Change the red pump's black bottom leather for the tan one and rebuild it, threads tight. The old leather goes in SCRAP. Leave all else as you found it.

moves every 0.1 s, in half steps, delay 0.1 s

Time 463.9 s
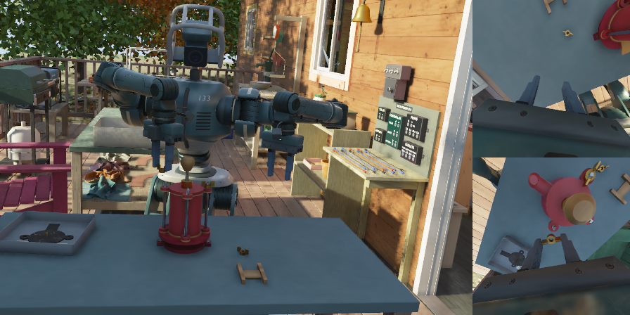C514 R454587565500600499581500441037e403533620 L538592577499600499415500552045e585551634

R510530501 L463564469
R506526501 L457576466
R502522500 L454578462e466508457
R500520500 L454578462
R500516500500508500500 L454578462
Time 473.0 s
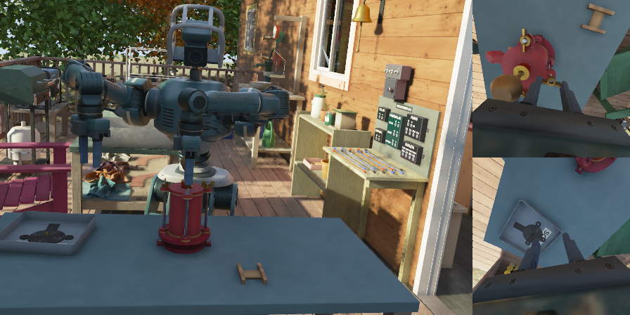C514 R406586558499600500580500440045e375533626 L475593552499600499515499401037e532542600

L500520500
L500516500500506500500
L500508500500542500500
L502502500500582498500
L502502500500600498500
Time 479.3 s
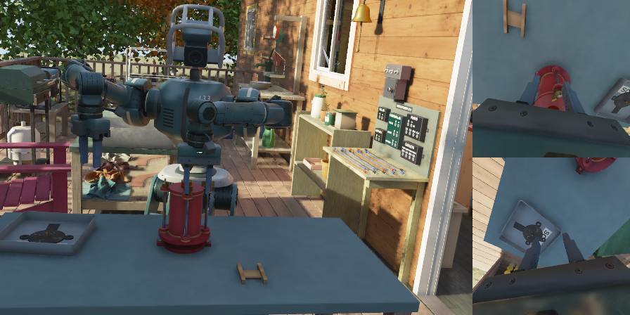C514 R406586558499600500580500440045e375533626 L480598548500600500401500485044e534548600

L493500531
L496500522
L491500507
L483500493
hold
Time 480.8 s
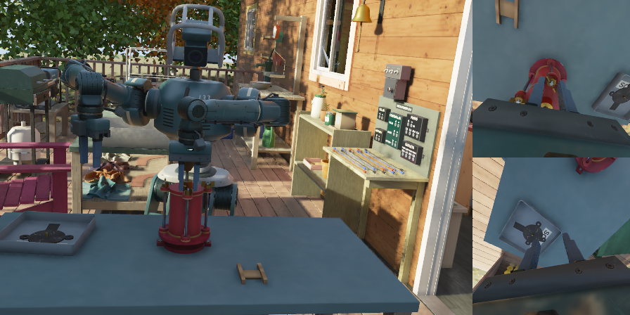C514 R406586558499600500580500440045e375533626 L475598552500600499401500485026e533547600

L500500500500500500493
hold
hold
hold
L500500500500524500500
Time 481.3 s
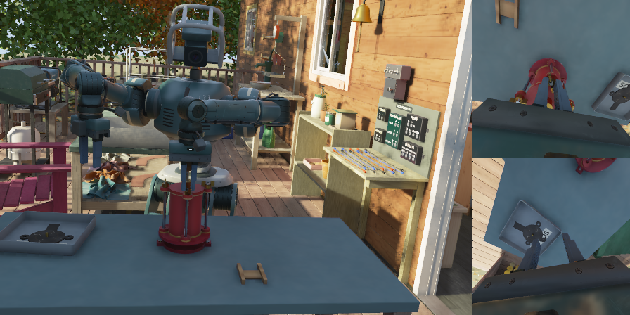C514 R406586558499600500580500440045e375533626 L475598552500600499401500485013e533547600

L500500500500566500500
L500500500500594500500
L500500500500604500500
L502500500498606500500
L502500500498606500500
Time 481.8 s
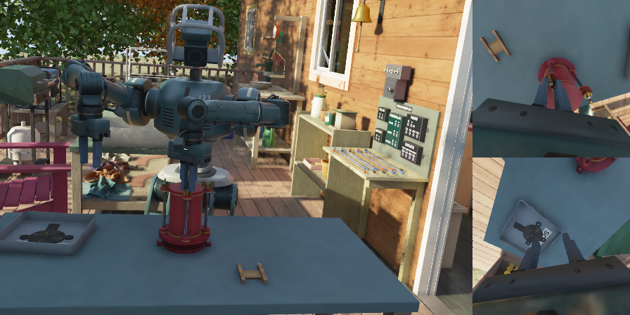C514 R406586558499600500580500440045e375533626 L475598552500600499416500555014e533548599

L502500500500606500500
L502500500500608500500
L502500500500608500500
L502500500500606498500
L502500500500606498500
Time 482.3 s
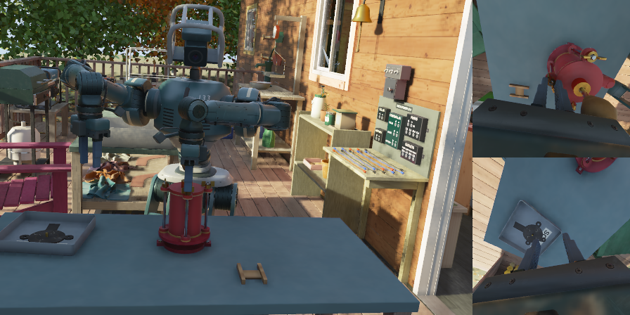C514 R406586558499600500580500440045e375533626 L475598552499600499501501600015e534550599

L502500500500608500500
L502500500500608500500
L502500500500610500500
L500500500500610500505
L500500500498612500500
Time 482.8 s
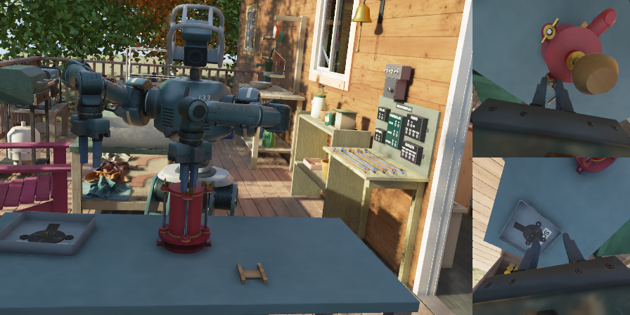C514 R406586558499600500580500440045e375533626 L475598552499600500584501554018e534551599

L500500500498612500500e502496502
L500500500498612498500
L500500502500600498500
L500500502500576498504
L500500502500550500500
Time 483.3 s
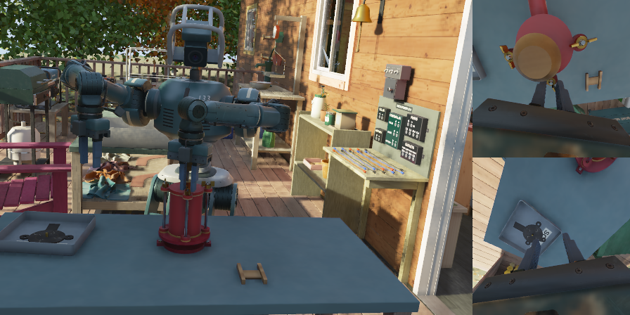C514 R406586558499600500580500440045e375533626 L475598552499600500595500468019e533551599

L500500502500530500504
L500500502500520500504
L500500502500516500504
hold
L500500502500512500504
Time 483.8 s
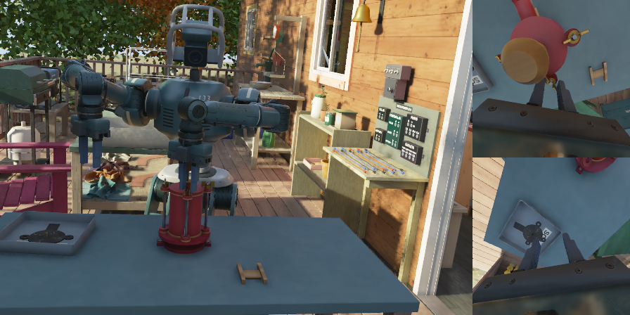C514 R406586558499600500580500440045e375533626 L475598552499600500590500457024e533551599

hold
hold
L500500502500510500510
L500500502500510500508
hold
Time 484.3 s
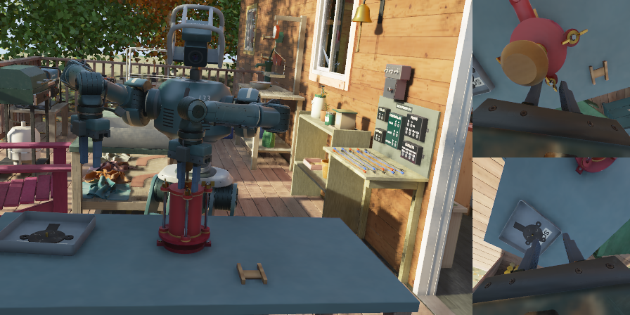C514 R406586558499600500580500440045e375533626 L475598552499600500589500454034e533551599

hold
R506500501500498500493
R520500502500492500500
R543500504500484500493 L502492500
R569502510500476500493e529492491 L502476500
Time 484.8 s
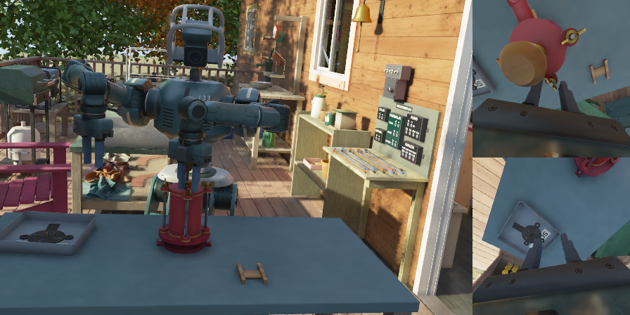C514 R409586558499600500582500443037e376533626 L475598552500600500588500453032e533551599

R587502512500470500500e539490491 L514462505500496500500
R598500514500466500493 L540456517500486500500
R602500515500464500500 L567464526500476500500
R602502515500464500496 L587482532500470500500
R602502513500464500500 L595494536500466500500
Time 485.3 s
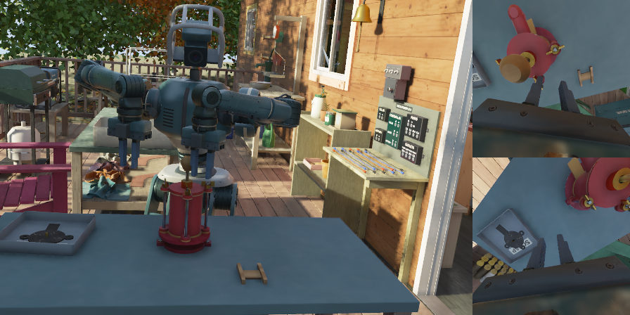C514 R435586562499600499596501471020e388532622 L486588556499600499593500465032e541547601

R602502513500464498500 L598496538502464500500
R585518513500472498500 L598496538502464500500
R557544509500482500500 L598496538500466500500
R528554504 L598496538500466500500
R510542501500498500500 L598496538502466500500e572504564
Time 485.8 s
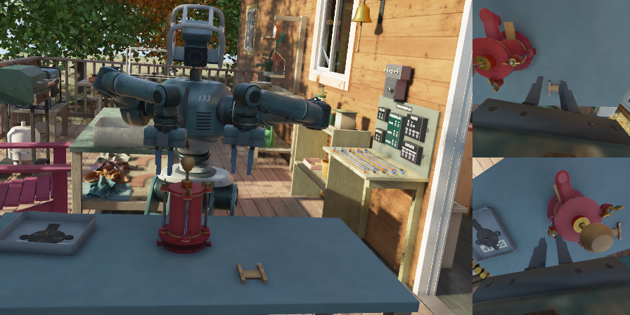C514 R456593565499600500600501497020e403536619 L513587567499600499600501497032e566549614

R502524500498522498493e500502500 L595498536502466500500e566504562
R500510500500562500500 L589498534502468500500
R498500500500588500500 L573498530502474500500
R500500500500598500500 L550496518500482500500
R500500500500600500500 L527498510500468498500
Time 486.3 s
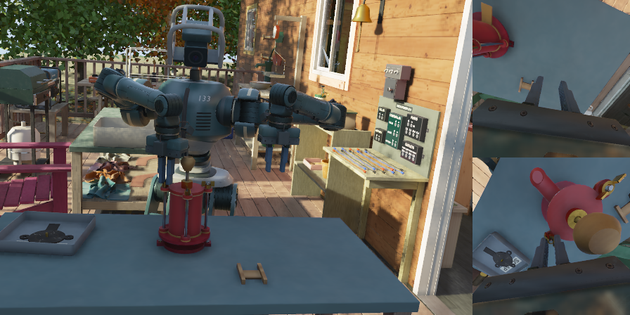C514 R457597565499600499587500450014e404537618 L536587576499600499597502526032e582552631

R500500500500598500500 L510500503502434498500
R500500500500598500500e507482505 L502500500502410500500
R500500500500600500500 L498500500500402500500
R500498500500600500500 L500500500500400500500
R500498500500598500500 L500502500500400500500
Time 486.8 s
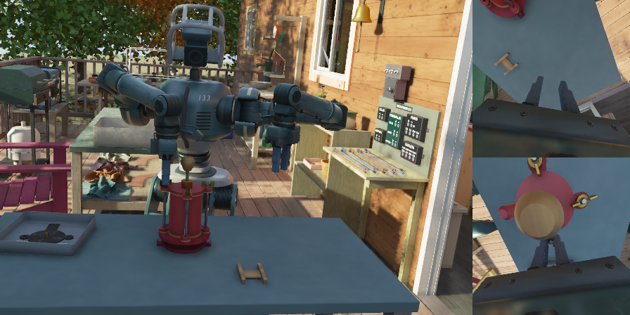C514 R457597565499600499511499401014e406534619 L538586577499600499556501583032e584552633

R500498500500598500500 L500500500500402500500e500494502
R500498500500600500500 L500500500500402500500
R500498500500600500500 L500500500500400500500
R500498500500600500500e513480509 L500500500500400500500
R500498500500602500500 L500500500500400500500
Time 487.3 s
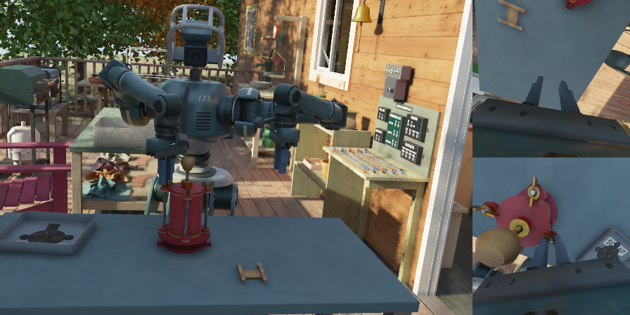C514 R457597565500600500427499431015e408531621 L538587577500600499465500594032e584551633

R500498500500602500500e504496502 L500500500500400500500
R500498500500600502500 L500500500500402500500
R500498500500602500500e500500500 L500498500500402500500e502492502
R500498500500590500500 L500500500500400500500
R500498500500568500500 L500500500500400500500
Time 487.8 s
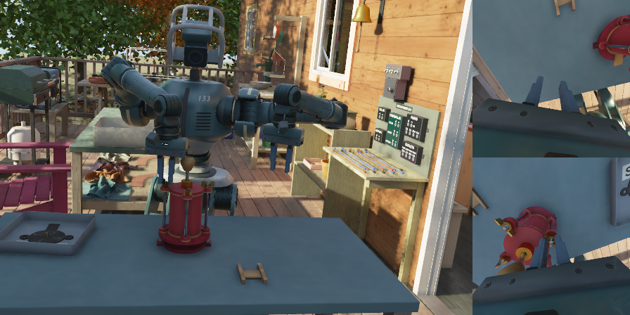C514 R457597565500600499401500517016e409529622 L538586577500600499404500527032e584551633

R500498500500544500500 L500500500500402500500
R500498500500522500505 L500500500500400500500
L500500500500400500500
L500500500500402500500e500492502
L500500502500424500500
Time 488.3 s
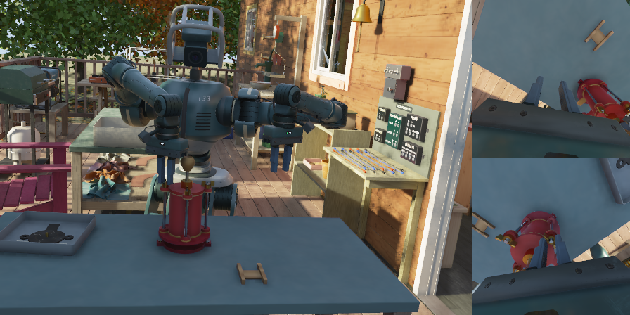C514 R457597565500600499408500540017e410528622 L538587577500600499422499437032e584551633

L500500502500462500500
L500500500
hold
hold
hold
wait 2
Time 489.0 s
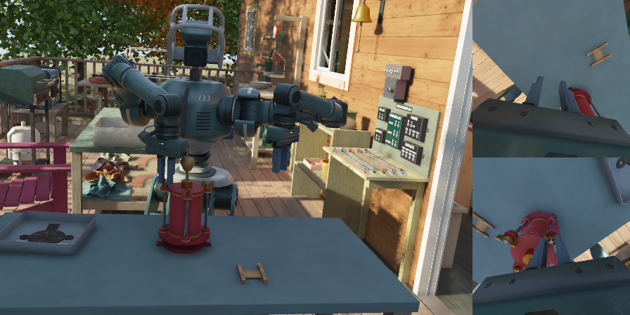C514 R457597565500600499408500540017e410528622 L538587577500600500441499419032e584550634

R500496500
hold
hold
R500496500500526500500e498504498
R500496500500546500500e494508497
R500496500500538500504
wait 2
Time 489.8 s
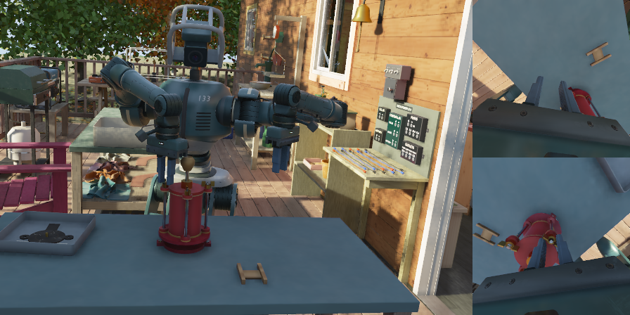C514 R457597565499600499416500554021e409529621 L538587577500600500441499419032e584550634

hold
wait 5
R500496500500516500511 L488500499500496500493
L470500497500490500500
L443500493500480500494
R500500502 L421502489500472500500
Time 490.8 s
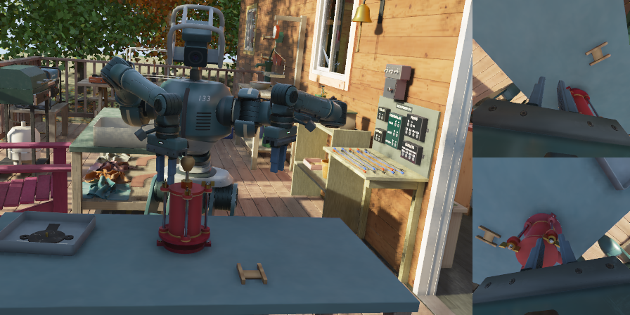C514 R457596565500600499418500557032e409529622 L535587576500600499444499417025e583549632

R500486500 L406502486500468500500
R496472500502500500500 L400502485500464500500
R482456498500492500500 L398500487500464500500e437476445
R461450495500482500500 L398500487500464500500
R439460493500472500500 L398500485500464502500
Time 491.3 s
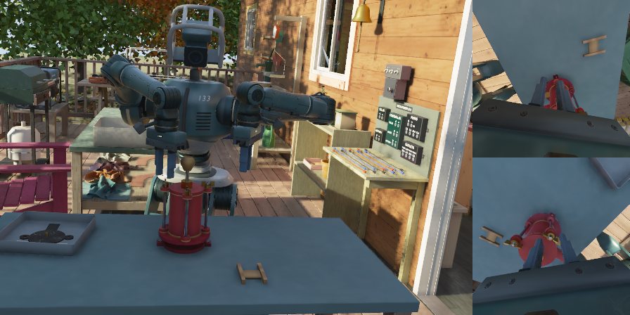C514 R455591565499600499418500557032e408526623 L510587573500600500471500404020e569545617

R427478490500468500500 L402508486500466502500
R423484487500466500500 L427530488498476500500
R421482489500464500500 L457552494498486500500
R423482491500464500500 L484550497
R425482489500466500500 L496534498500506502493
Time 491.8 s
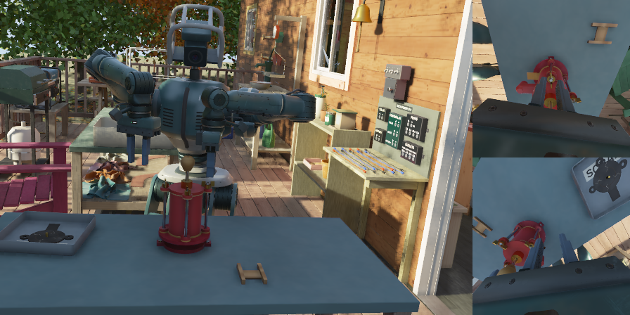C514 R436583562500600499405500530032e394524625 L488593569500600499497499400020e553544607

R423484489500466500500 L500516500500542500500
R423484489500466500500 L500506500500578500500
R423484489500466502500 L500500500500596500500
R431486490500468500500 L500500500500598500500e500500500
R449490492500476500500 L502500500500598500500
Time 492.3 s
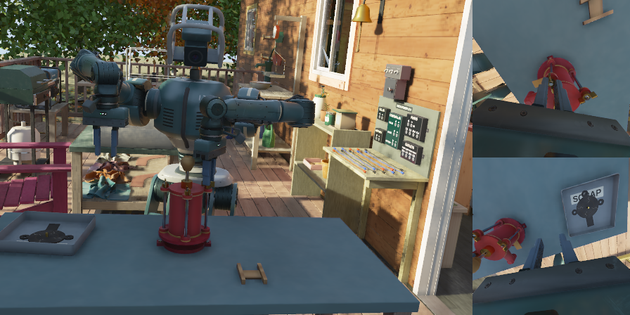C514 R414578559500600499400500498032e382525627 L487598569500600500450499413013e553547606

R467492495500486500500 L502500500500598500500
R486496497500494502500 L502500500500598500500
L500500500498598500500
R500500500500500500500 L500500500498600500500
L500500500500600500500
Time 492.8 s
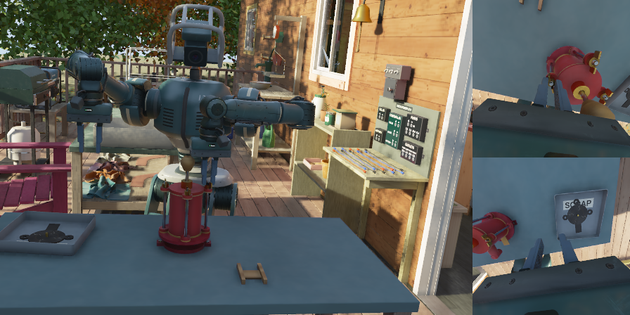C514 R406576558499600500401499485032e379526628 L487598569499600499401499488014e553549606

L502500502500598500500
L502500502500600500500e500500500
L502500502500600498500
L502500502500600498500
L502500502500600500497
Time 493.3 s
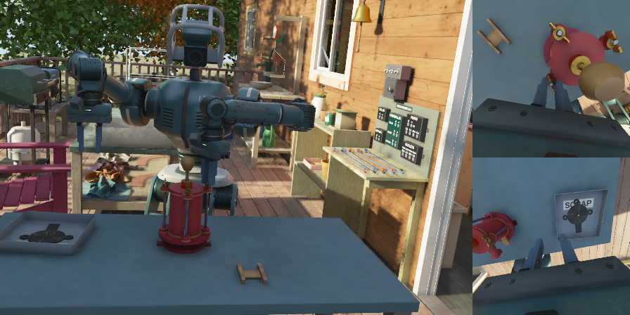C514 R406577558500600500401500485032e379526628 L487598569499600499431500573016e553550606

L502498500500600500500
L502498500500602500500
L502498500500600498500
L502498500500580498500e502496502
L502498500500556500505
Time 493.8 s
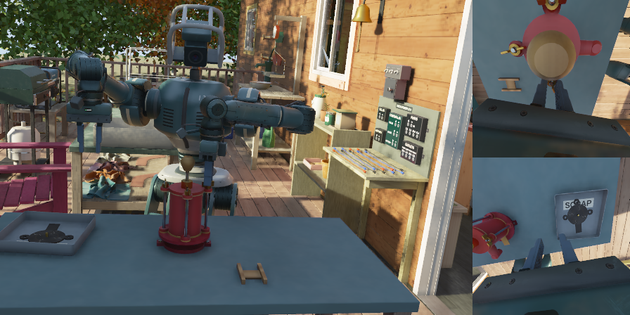C514 R406576558500600499401500485032e379526628 L487598569499600499516501599017e553552605

L502498500500532500500
hold
hold
hold
hold
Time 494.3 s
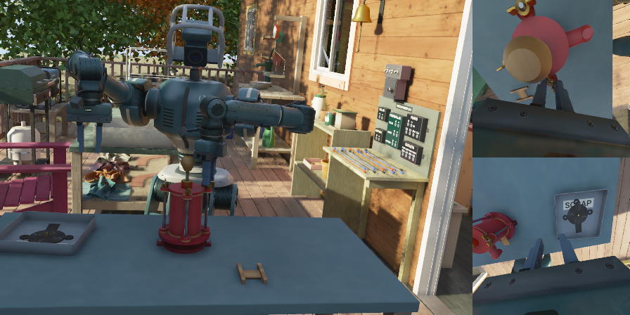C514 R406576558500600499401500485032e379526628 L487598569499600500539501592017e553552605

R502502500
hold
hold
hold
L502498500500526500500
L502498500498544500500
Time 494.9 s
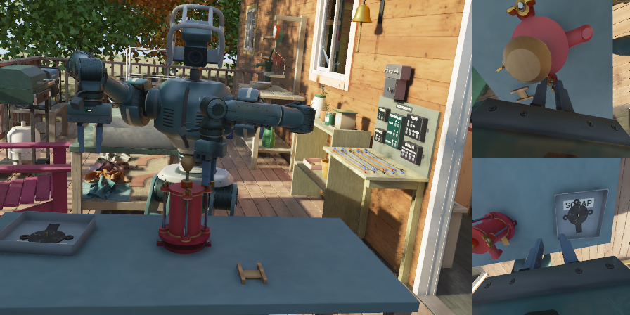C514 R406577558500600499401500485032e379526628 L487598569499600500542501591017e553552605

L502498500498532498500
L502498500500514500500
L502498500500508500500
hold
L502498500500508500500
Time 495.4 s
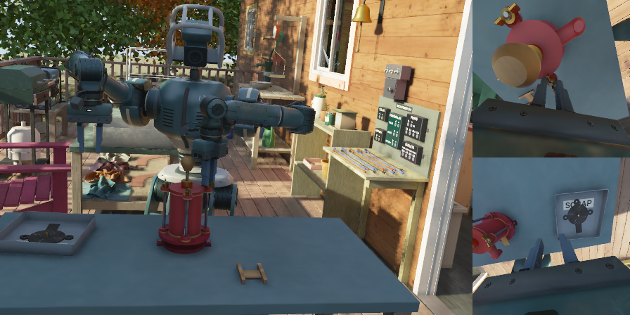C514 R406577558500600499401500485032e379526628 L487598569499600500556501583017e553552605

L502498500500524500500
L502498500498540500500
L502498500498532500500
hold
L502498500500508498500
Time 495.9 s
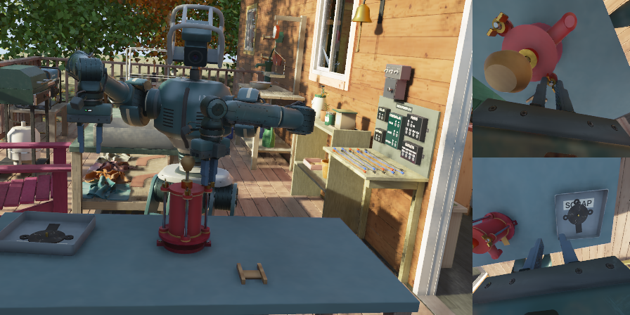C514 R406577558500600499401500485032e379526628 L487598569499600499570501572018e553552605

hold
hold
L502498500500522500500
L502498500500538500500
L502498500500530500500
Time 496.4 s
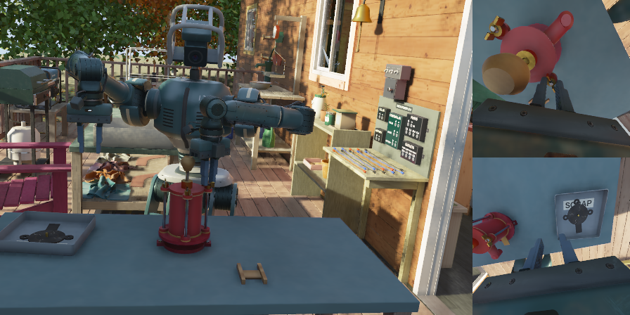C514 R406577558500600499401500485032e379526628 L487598569499600500576501565018e553552605

hold
hold
L500498500498524500500
L500498500498536500500
L502498500500528500500
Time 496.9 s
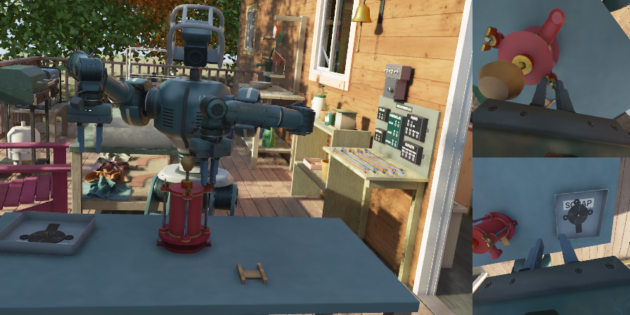C514 R406577558500600499401500485032e379526628 L487598569499600499585501553016e553553605

hold
hold
hold
L500498500500536500500
L500498500500562500500
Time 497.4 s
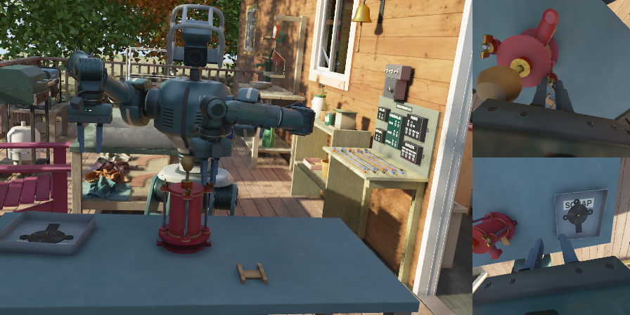C514 R406577558500600499401500485032e379526628 L487598569499600500590501544017e553553605

L500498500500546500500
hold
hold
L500498500498534500500
L500498500498556500500
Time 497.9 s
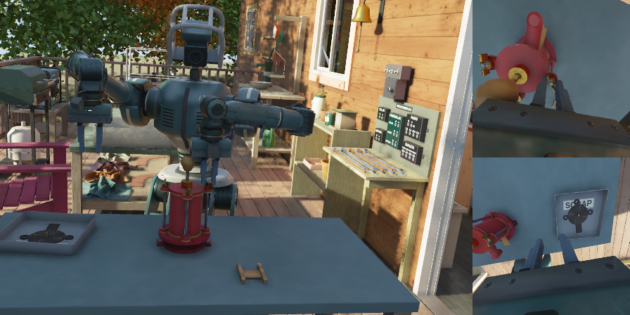C514 R406577558500600499401500485032e379526628 L487598569499600500598501519018e553553605

L500498502500542500500
hold
R500500502 L500498502
hold
R500500500
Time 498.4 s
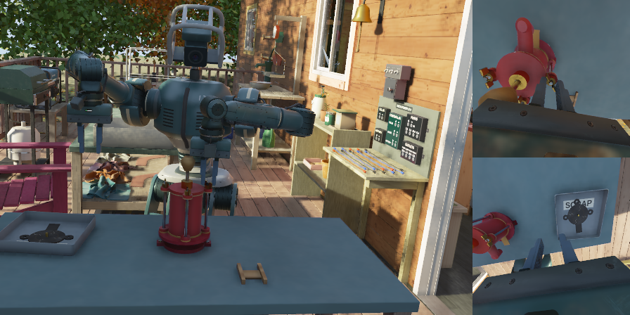C514 R406577558500600500401500485032e379526628 L488598569499600500600501500019e553554605

L500498502500514500500
L500498502500528500500e502492502
L500498502500542500500
L500498502500538500500
hold
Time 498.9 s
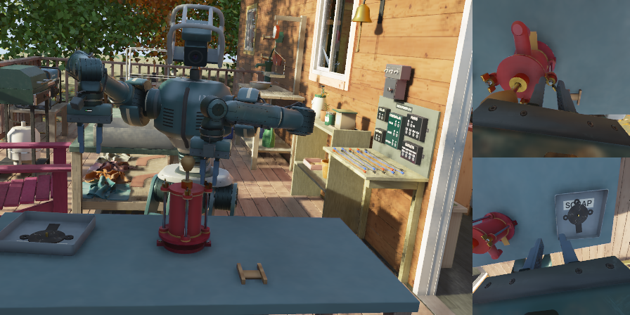C514 R406577558500600499401500485032e379526628 L488598569499600500599501489023e553553605

hold
L498498504500520498510
L498498504500518498508
hold
L502500498
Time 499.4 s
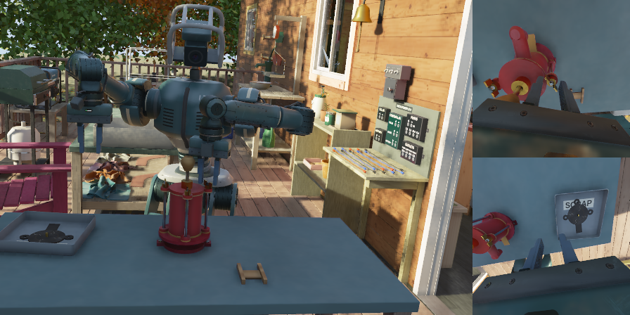C514 R406577558500600499401500485032e379526628 L487598569500600500598500482032e553553605

L502498498
L502486498
L506472499
L524454502498492500500
L549446506498484500500
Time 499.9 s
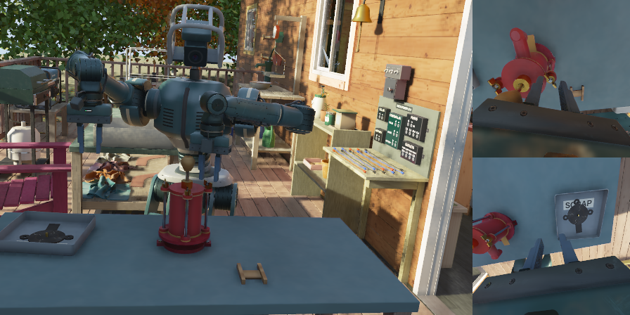C514 R406577558500600500401500485032e379526628 L488593569500600500598500480032e553552605

L571458512500476500500
L590472514502468500500
L598478514502466500500
L598478514500466500500
L598478514500466500500
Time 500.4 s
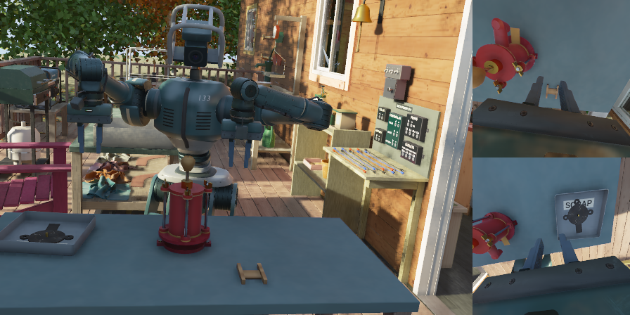C514 R406577558500600499401500485032e379526628 L511584573499600500600501507032e567549615

L596480514500468500500
L591482512500470500500
L581482511500472500500
L559486509500478500500
L537492505502486498500
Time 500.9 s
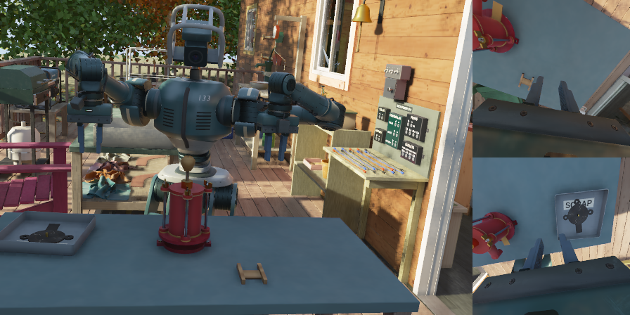C514 R406577558500600499401500485032e379526628 L535578576498600499594502535032e581551629

L516496503
L504500500
hold
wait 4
L498500500
hold
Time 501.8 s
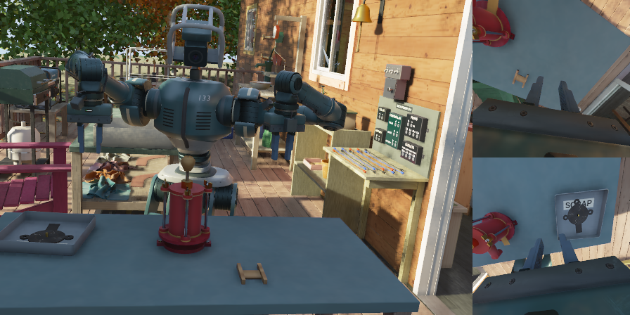C514 R406577558500600499401500485032e379526628 L538578577499600500592501539032e582551631

hold
hold
hold
hold
hold
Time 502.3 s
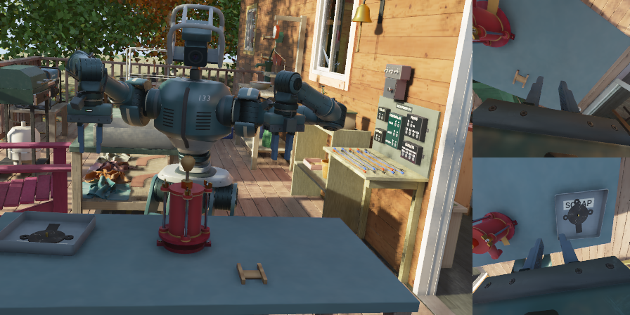C514 R406577558500600499401500485032e379526628 L538578577499600500592501539032e582551631

hold
hold
hold
hold
hold
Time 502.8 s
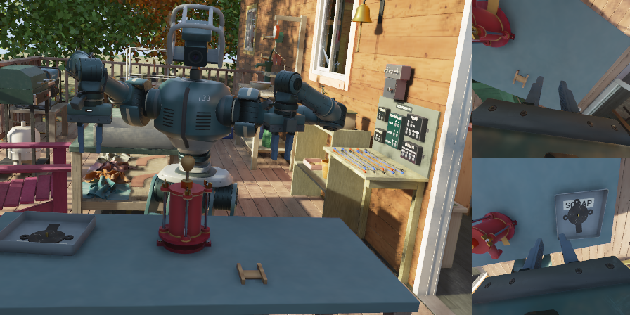C514 R406577558500600499401500485032e379526628 L538578577499600500592501539032e582551631

done
